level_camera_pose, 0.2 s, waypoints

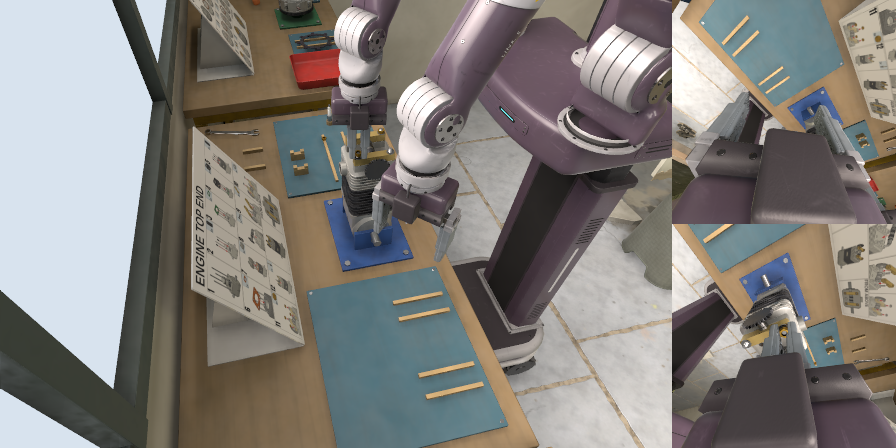R 32 514 645, 0 100 0, -100 0 2, 12. L 104 505 419, 0 100 0, -83 0 56, 94. Base. Camera 787, -2 75 66, 100 2 0
R508629411500600500400500502012 L526626355500600500417500556094 B500500500

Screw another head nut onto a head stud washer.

R508629411500600500411500546008 B501501500
